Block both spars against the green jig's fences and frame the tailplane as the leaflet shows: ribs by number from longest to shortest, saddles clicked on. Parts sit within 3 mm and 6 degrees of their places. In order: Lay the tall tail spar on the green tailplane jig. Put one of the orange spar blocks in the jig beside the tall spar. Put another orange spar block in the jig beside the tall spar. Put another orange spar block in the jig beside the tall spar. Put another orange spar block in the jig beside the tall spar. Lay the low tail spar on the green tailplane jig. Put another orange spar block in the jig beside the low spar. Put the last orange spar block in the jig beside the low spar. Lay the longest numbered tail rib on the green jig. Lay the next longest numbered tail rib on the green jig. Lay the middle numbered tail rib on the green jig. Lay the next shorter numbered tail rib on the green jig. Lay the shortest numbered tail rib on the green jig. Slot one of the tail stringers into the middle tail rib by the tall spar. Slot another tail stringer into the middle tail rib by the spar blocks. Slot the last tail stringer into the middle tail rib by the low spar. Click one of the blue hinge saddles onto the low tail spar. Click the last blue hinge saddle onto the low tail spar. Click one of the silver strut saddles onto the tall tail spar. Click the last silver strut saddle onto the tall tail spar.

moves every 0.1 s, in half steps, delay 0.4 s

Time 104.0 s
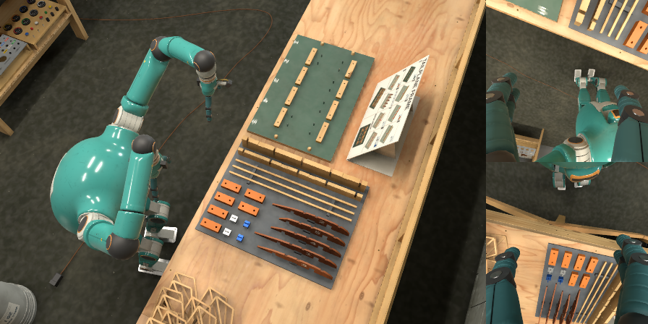C563 R408853418500600499514501599126t500425646i512574647m488574647e392820349 L452852496500600500486500401126t500575645i512426647m488426647e405828542

hold
R498494500e516506503 L498492500
R496478500500500498500e536510508 L496474500500500498500e494478500
R494460502e539502514 L494456502e490462500
R494446502498500498500e533492519 L494444502500500498500e492454498
R496442502498500498500e521482521 L494442500500500498500e492450494
R498450500e503474512 L498450500e490452494
R500460498e490468506 L500460500e492458494
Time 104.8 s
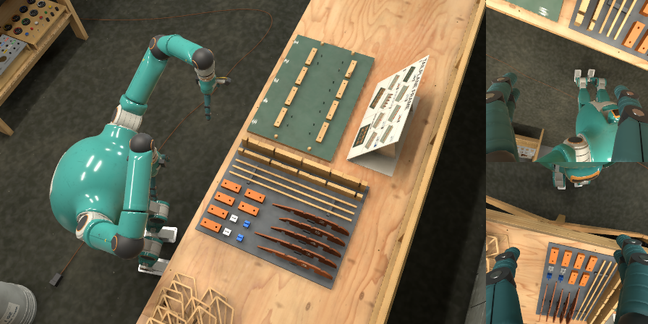C563 R407851418501600499514500599126t500425646i512574647m488574647e396821349 L451849496500600500486500401126t500575645i512426647m488426647e405826542

R504472498e482468499 L506472498500500502500e498468494
R510488498500500504500e482476495 L510490498e498472494
R512502499 L512508499500500504500
hold
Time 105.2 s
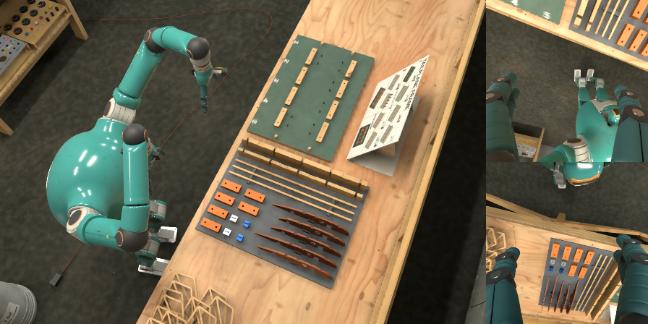C563 R406839418503600499514500599126t500425646i512574647m488574647e400817353 L450836496502600500486500401126t500575645i512426647m488426647e403815541

L504506500
hold
hold
R507500478504508500500e487502473 L498518496500498498500t500493500i500507500m500507500e492500508
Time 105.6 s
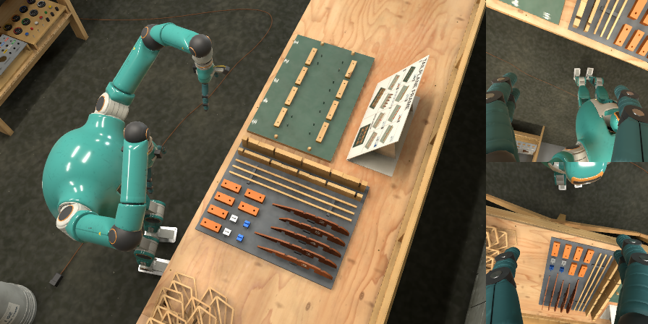C563 R408836418500600499514501599126t500425646i512574647m488574647e397812353 L452834496499600500486500401126t500575645i512426647m488426647e402809539

R518504451510514502500e478510445 L503546488500496500500t500488500i500512500m500512500e494502510
R523510425514522503500 L505570482500494500500t500489500i500511500m500511500e499512514
R524512409514528503500 L505584478500492500500t500491500i500511500m500511500e503522518
R522516401514530503500 L505594478500492500500t500493500i500511500m500511500e509524514
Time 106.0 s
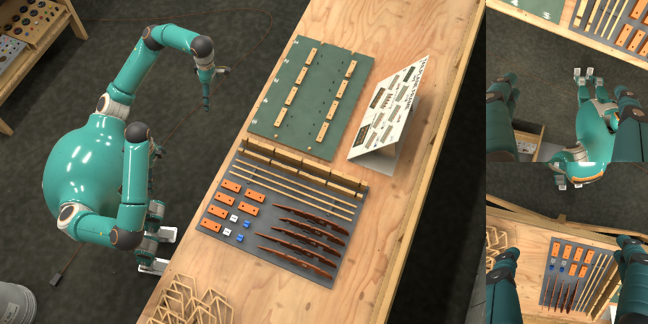C563 R408836418501600499514501599126t500425646i512574647m488574647e397813353 L452834496499600500486500401126t500575645i512426647m488426647e403810539

R516518401512530503500 L505594480500492498500t500494500i500511500m500511500e509524512
R508522400510532500500 L505592478500492498500t500494500i500511500m500511500e512520507
R502528400510534502500 L505598476500490500500t500494500i500511500m500511500e524530501
R492524402508534502500 L507590472500490500500t500493500i500511500m500511500e522526499
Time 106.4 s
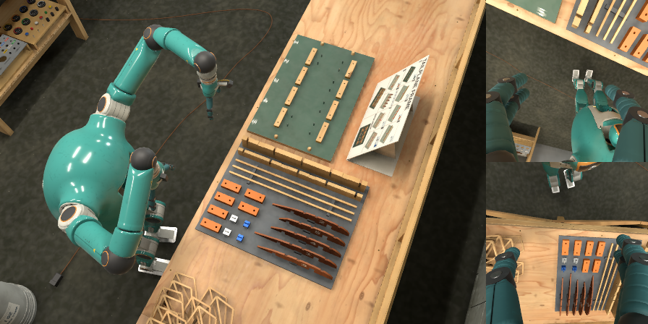C563 R413838401499600510532491594126t500425646i512574647m488574647e391817337 L453851492499600500491500400103t500561646i512441647m488441647e402813542

R486530401506534502500 L507588470500490500500t500492500i500511500m500511500
R480530403504534502500 L508566464500486498500t500491500i500512500m500512500
R474530405502534502500 L508546456500482498500t500491500i500512500m500512500
R466528408502534502500 L508524454502482500500t500491500i500512500m500512500
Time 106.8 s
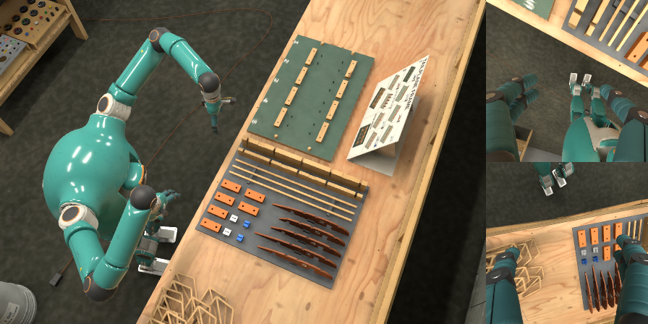C563 R415842382501598518552484584126t500425646i512574647m488574647e378825320 L454869488500600501497501400084t500554646i512453647m488453647e406818543

R460528412500534504500 L510512458502484500500t500491500i500506500m500506500
R453528418498536504500 L507508470500490500500t500489500i500506500m500506500
R447526422496536504500 L505508482500494500500t500488500
R441520429494534504500 L500504492t500498499i500502499m500502499
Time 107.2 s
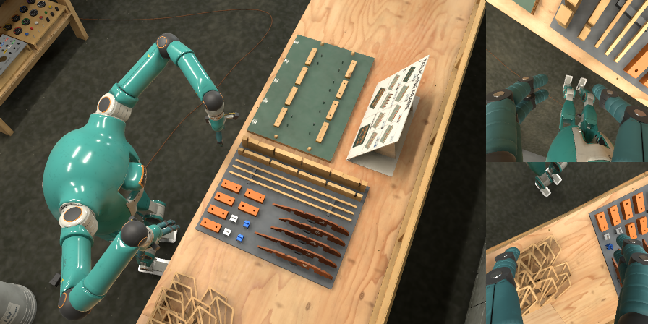C563 R411850358505598521574482565126t500425646i512574647m488574647e359831308 L456886479500600502509502400057t500543646i512469647m488469647e412822539

R439518433494534504500 L500502498t500492498i500507498m500507498
R437516439492534506500 Lt500495500i500501500m500501500
R436514445490532506500e425506515 Lt500492498i500504499m500504499
R440510455490528506500 Lt500485495i500510497m500510497
